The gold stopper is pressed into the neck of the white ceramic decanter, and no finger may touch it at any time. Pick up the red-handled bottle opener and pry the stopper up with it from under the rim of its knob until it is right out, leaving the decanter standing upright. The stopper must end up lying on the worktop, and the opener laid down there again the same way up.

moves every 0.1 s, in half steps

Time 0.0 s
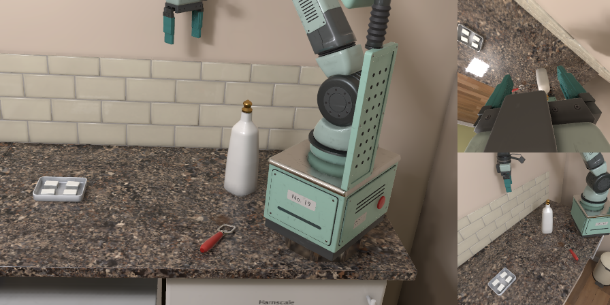C527 R473618643500600500566500575094e534544591

R500500500500500500462
R505512481498492499500
R513530454498478499500
R523548426498462496500
R529560405497452495500
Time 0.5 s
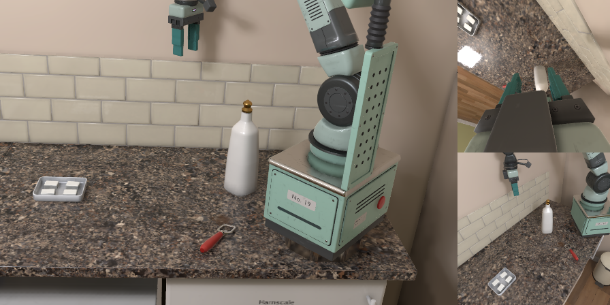C527 R477626631502600499550500587056e537541587

R533568394496448492500
R533570394498448493500
R533570394498446493500
R534570392499446492500
R534570392499446492500
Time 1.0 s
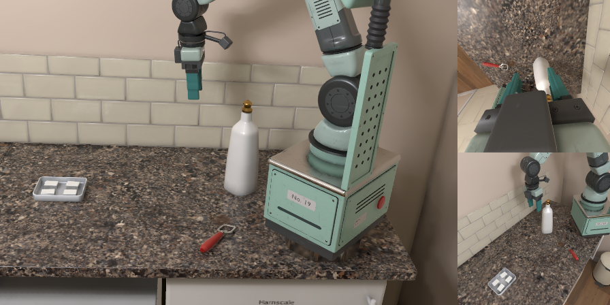C527 R486645602510600500502499600056e540537578

R534572392499446492500
R534572392501444493500
R534572392501444493500
R532568395501448493500
R531568397503448492500
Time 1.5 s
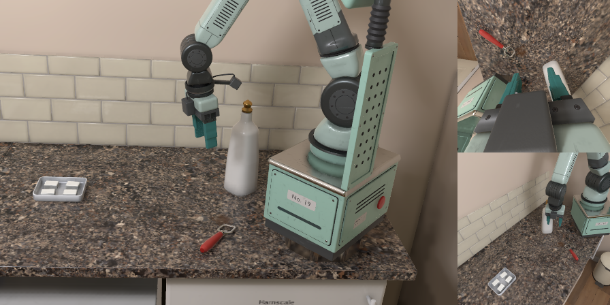C527 R494664573515599508453500588056e533538571

R531570397505446494500
R532570395504446495500
R530570401504450495500
R528574407504452495500
R521578428502464497500
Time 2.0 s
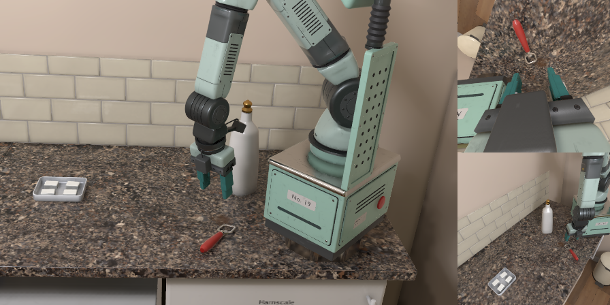C527 R502684547513597519418500557056e517548553

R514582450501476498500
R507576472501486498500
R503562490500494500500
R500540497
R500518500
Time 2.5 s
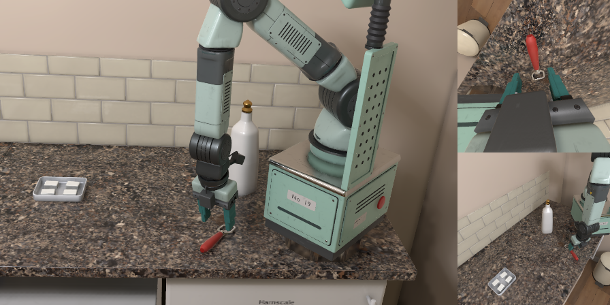C527 R504700542512597521413500549056e505562537

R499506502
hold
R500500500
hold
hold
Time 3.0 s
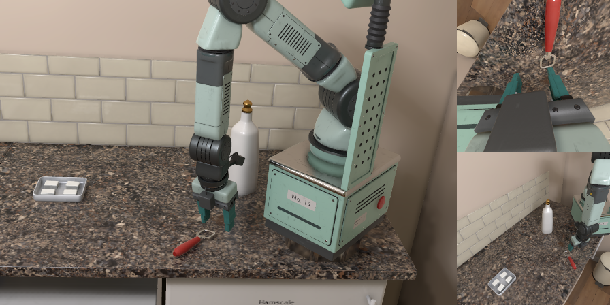C527 R504700542512597521413500549056e505563536

R498512509
R495532519
R495544522500502500500
R497542513
R499536504
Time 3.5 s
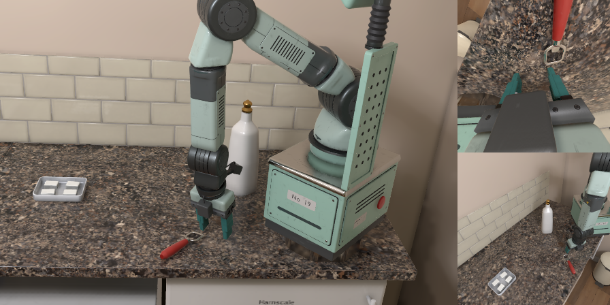C527 R503709546512597521413501550056e500570533

R500530500
R499520502
R498510499
R500506500
R500506500500500500500
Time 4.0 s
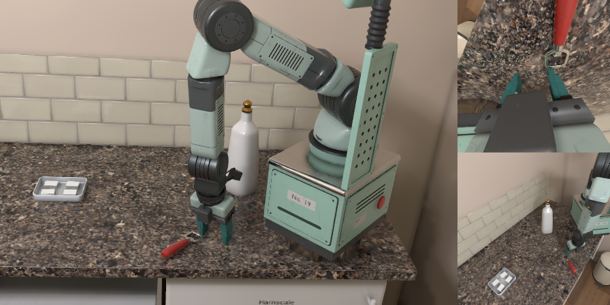C527 R503712546512597521413500550056e499574529

hold
hold
R498478499
R492452497
R476450489500504500500
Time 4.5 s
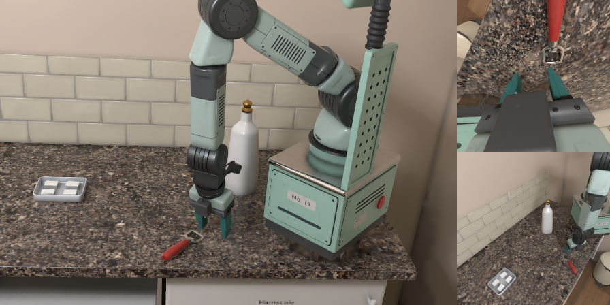C527 R501706545512597521414500550056e501569533

R459462481500508500500
R441478474500512497500
R432488470500514497500
R435494469500512500500
R449496475500510500500
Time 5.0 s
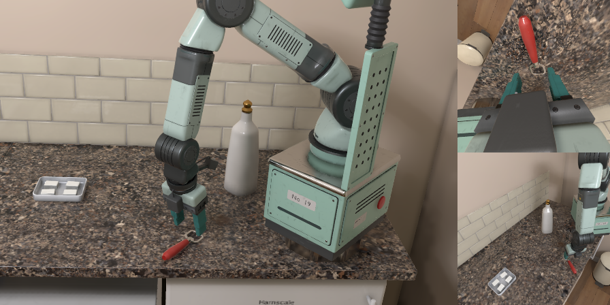C527 R487702538514597520419500558056e499568545

R467498487
R484498495
hold
hold
hold
R501528493500492500500
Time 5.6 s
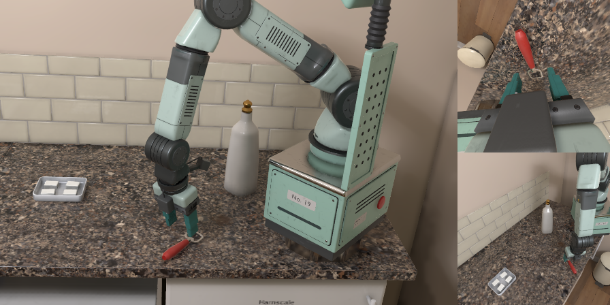C527 R483701537515597519420500561056e498569546

R499554489500484500500
R500554490500486500500
R500536497
R501522498
hold
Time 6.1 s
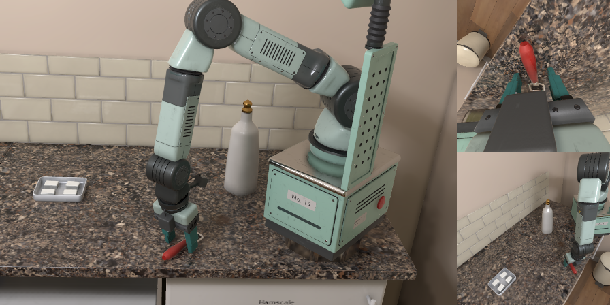C527 R483712535514597521416501554056e494578540

R498502499
hold
hold
hold
R503500502499498502460
R505502504499498502460
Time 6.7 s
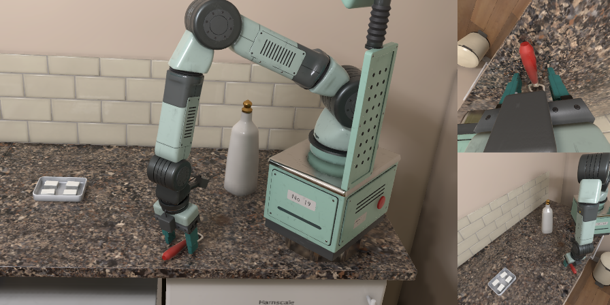C527 R483712535513597520415500553056e494578540

R503502502500500500460
R502500501501500498460
R500500500500500500464
hold
hold
hold
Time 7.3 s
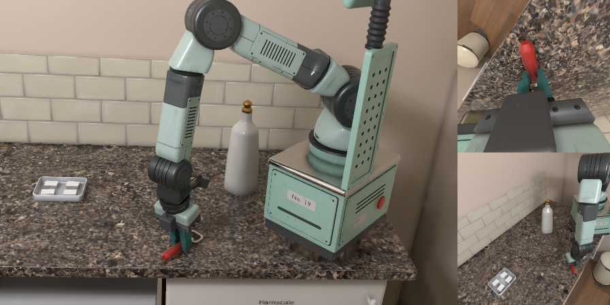C527 R483713535513597520415500553018e494578540

R502472501
R503442502
R510420516
R519408530501502498500
R530402549
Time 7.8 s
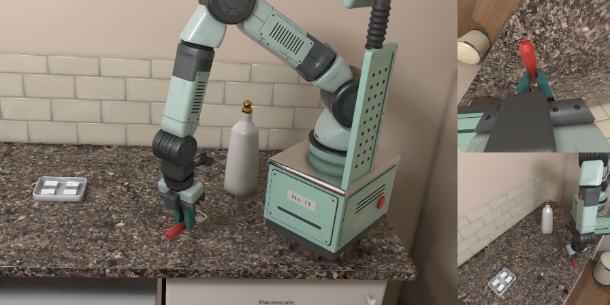C527 R485699538513597520415500553018e502564546

R540402565500504497500
R546402574
R549402577500506497500
R549404577
R549404577500504497500
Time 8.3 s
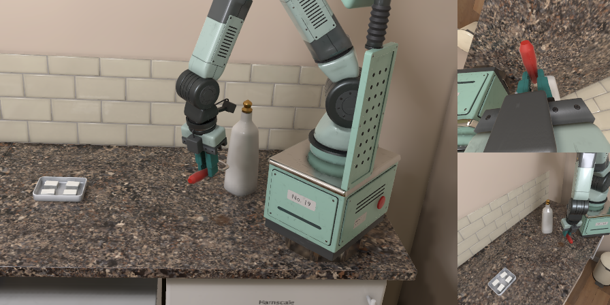C527 R497670558514597519417501556018e525542562

R550402578500504497500
R549404577501504498500
R547408576501504498500
R547412576500504497500
R544434570500504497500
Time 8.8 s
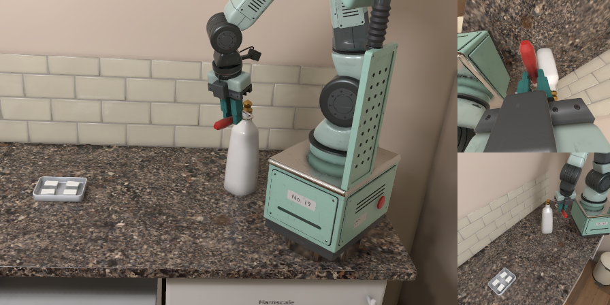C527 R511645578516597518420502559018e558529562

R540458562
R533482549
R523496536
R511500521
R505500509
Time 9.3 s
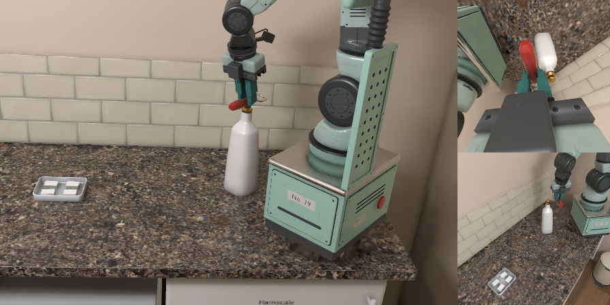C527 R518639590517597518420503560018e566528559

hold
hold
hold
R487506523500502500500
R477512543502502501500
R474516546
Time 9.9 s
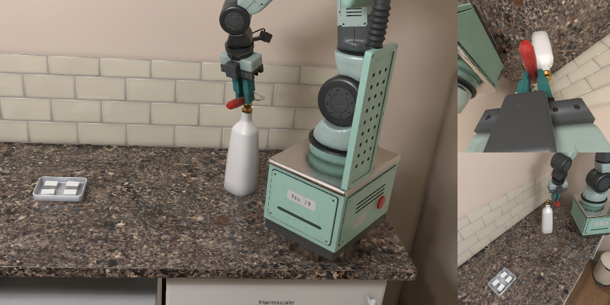C527 R516641595517597518421502561018e562528562

R479518537500500503500
R486520524498500503500
R494522513496500505500
R496522505495500506500
R499520502492500507500
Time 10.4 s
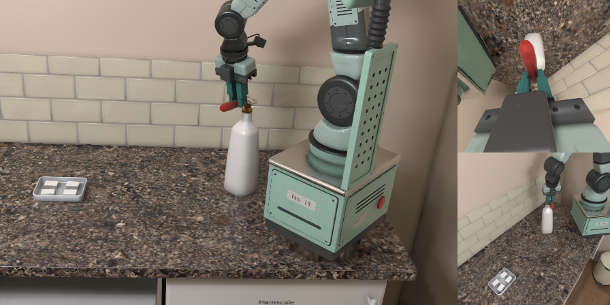C527 R513646600514598516421501561018e557530568

R502514501488500509500
R502510501483500512500
R502502501479500517500
R502498504475500519500
R503494505475500519500
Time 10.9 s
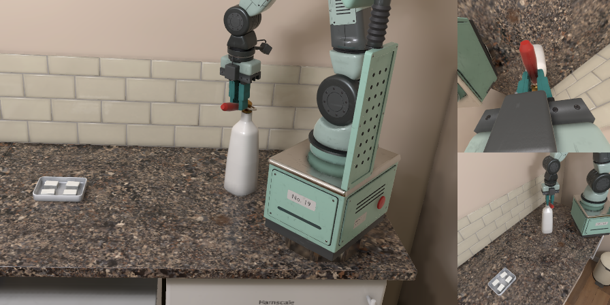C527 R513648601503600502421501561018e559530571

R502492504475500519500
R502492504476500517500
R502494504478500518500
R502494504479500517500
R502494504480500515500
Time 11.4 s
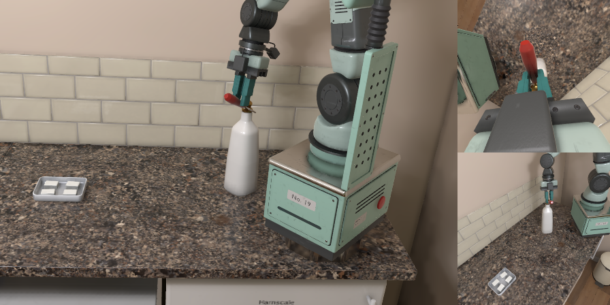C527 R514646602485596478421501561018e562530575

R502496504486498512500
R503496502490500510500
hold
hold
hold
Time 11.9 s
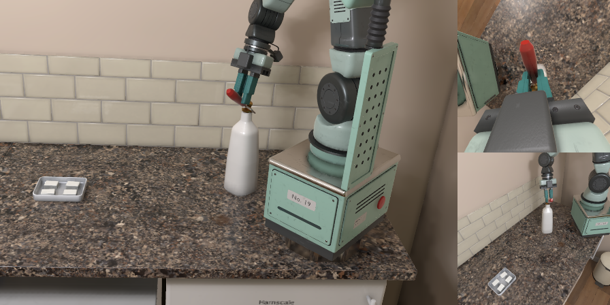C527 R515646603478593470420501561018e562531578

R500500497499496492500
R498500496500492484500
R497502498502488478500
R497504498503488474500
R497504498502488471500
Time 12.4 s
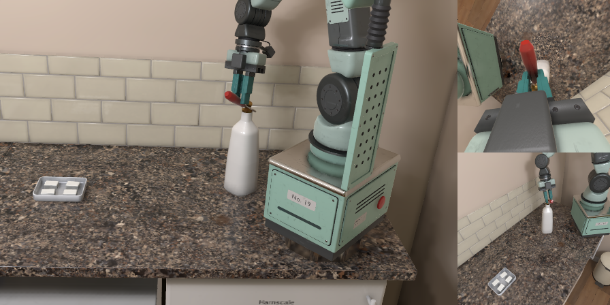C527 R514646602495595470417513554018e558532580

R498504499501488470500
R498506499500488472500
R498508499500490474500
R500508497499492476500
R500508497499494482500
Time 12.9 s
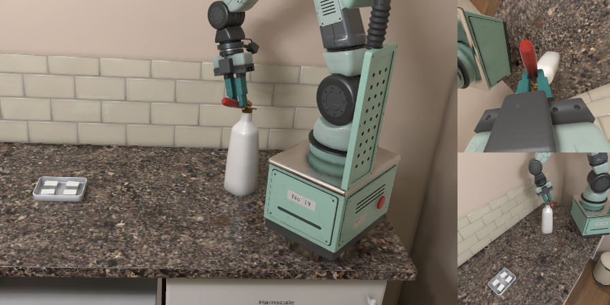C527 R514648601522593471418534546018e548536585

R498508496504496485500
R497508495509498489500
R498510493513500493500
R499510494517502495500
R501508496520504498500
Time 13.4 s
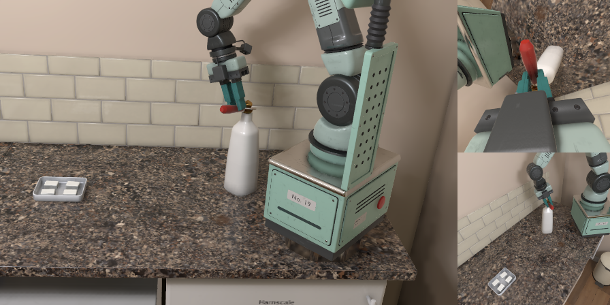C527 R513650600531593480421537549018e544537584

R500508497520504500500
R500508497520502503500
R501508498520502503500
R501508498519502505500
R500506500518502506500
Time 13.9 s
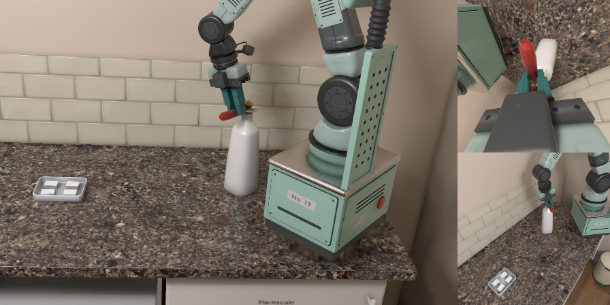C527 R513652600529596497422525557018e545535578

R500506500517502508500
R499506502517502508500
R500506500515502510500
R500504500513500510500
R499504502510500510500
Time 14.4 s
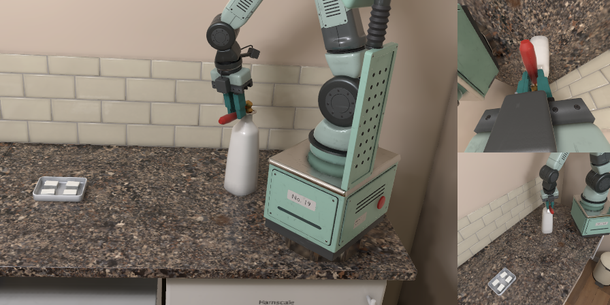C527 R513654600521597511421510560018e547533573

R499504502510500510500
R500504500507500508500
R500502500503502505500
R500500500502502504500
R500500500
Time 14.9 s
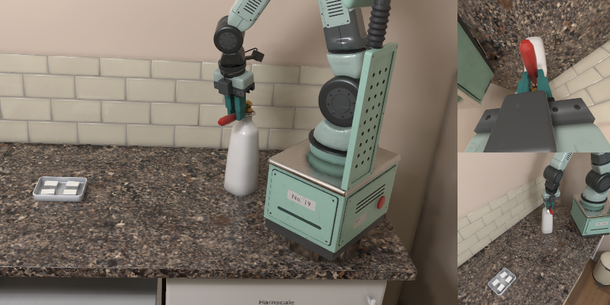C527 R513655600514598516421501561018e549532571

hold
hold
R502494501489500507500
R502488501479500514500
R502484501475500519500
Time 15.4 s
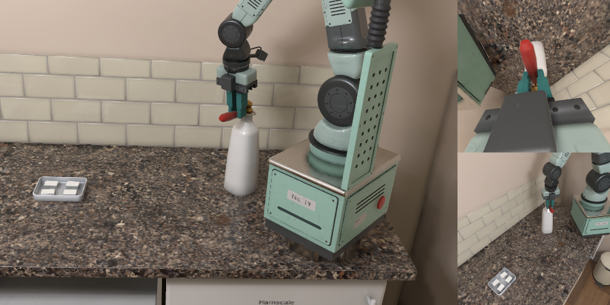C527 R513653600507600506421502561018e553531572

R500484500475500519500
R502486501476500517500
R502486504476500517500
R502484504475500519500
R503484502475500519500
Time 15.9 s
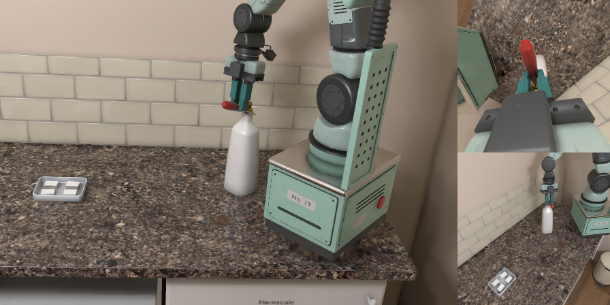C527 R513650601492599486420502560018e559530574

R503486505478500518500
R503486505479500517500
R502488504479500517500
R502490504480500515500
R502494504483500512500
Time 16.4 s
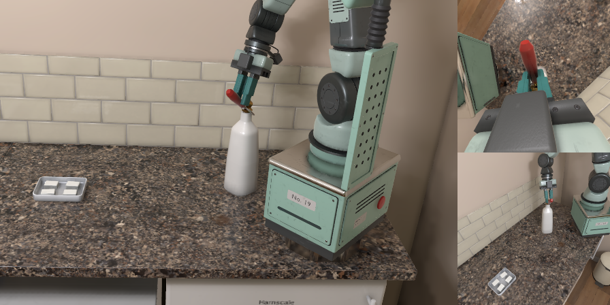C527 R514646602476591466420501560018e562531579

R502498501488500509500
hold
R500500500
hold
hold
R498500499502496491500
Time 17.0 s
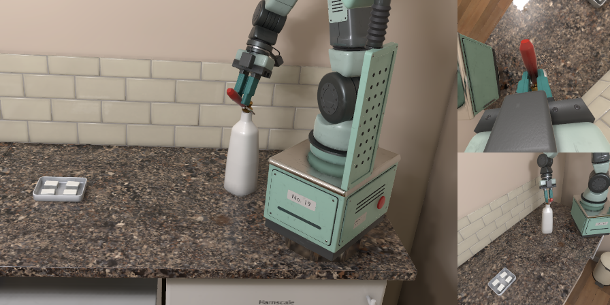C527 R514646602474589463420502560018e562532582

R498498499505492484500
R498500499506490477500
R498502496504488472500
R498506496501488470500
R498506499501488470500
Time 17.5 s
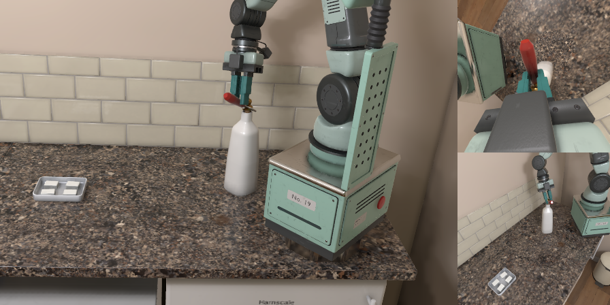C527 R514647602499593464417520552018e556533583

R500506497500488472500
R500508497500490474500
R498508499500492477500
R498508499500494480500
R498508496504496485500
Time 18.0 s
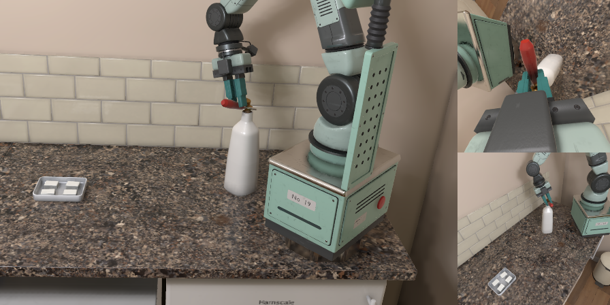C527 R513649601523591465419537545018e547537587

R499510494509500489500
R499510494515502491500
R499508494517502495500
R498508496520502498500
R500508497520502500500
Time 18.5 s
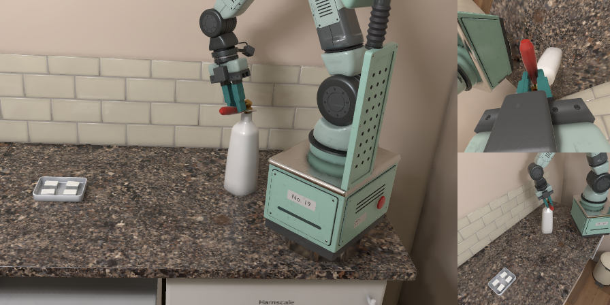C527 R513651600527593477422536551018e544537584

R501508498520502503500
R501508498520502503500
R500508500520502503500
R500506500519502505500
R500506500517502508500
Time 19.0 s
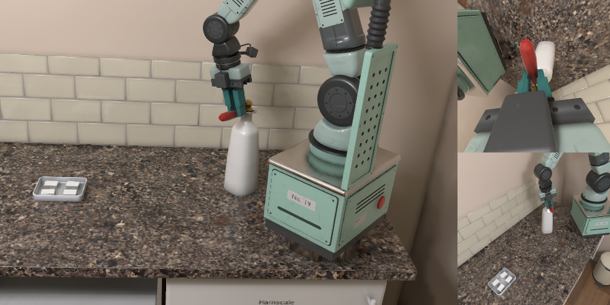C527 R513653600523597496421521558018e546534577

R499506502515502510500
R499504502515502510500
R500504500513500510500
R499504502511500511500
R499504502510500510500
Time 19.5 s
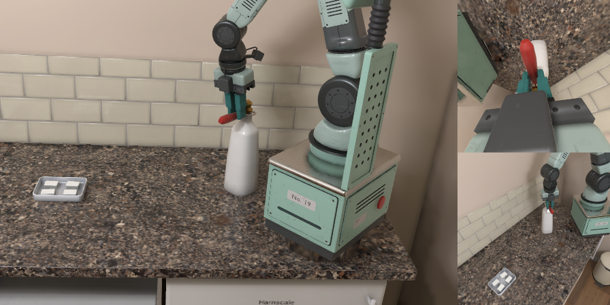C527 R513654600515599507421507561018e549532573

R499504502507500508500
R499502502505500507500
hold
hold
hold
R500496500498500503500
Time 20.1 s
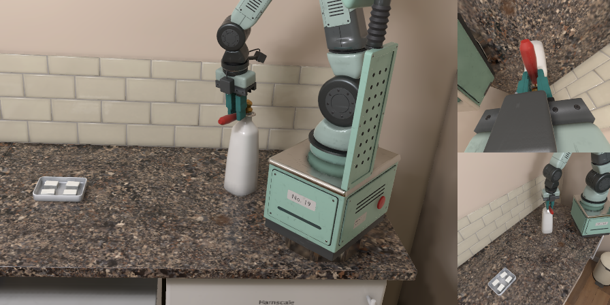C527 R513655600510599511421501561018e551532572

R498490499493500505500
R498490496
R497492495
R497494495
R497494495
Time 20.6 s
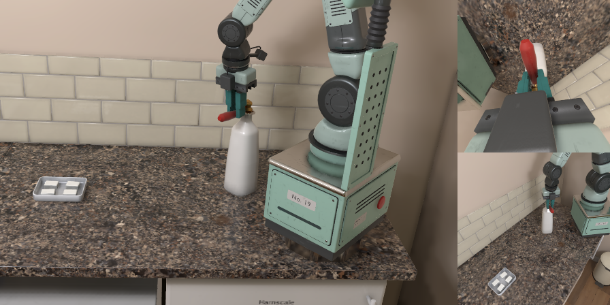C527 R512653599508599508421501561018e553531571

R495494493
R493494492
R495496493
R495496493
R495494493
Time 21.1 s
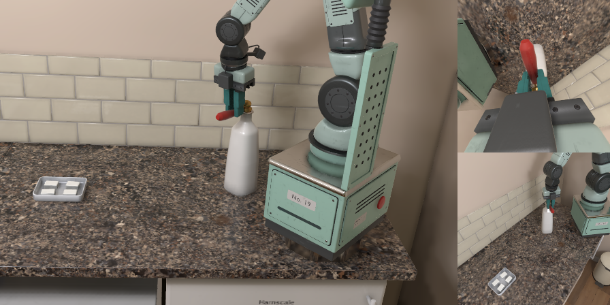C527 R511652598508599508421501561018e553531570

R497490495
R497480498499500502500
R497472498496500502500
R498464499495500503500
R500462500493500505500
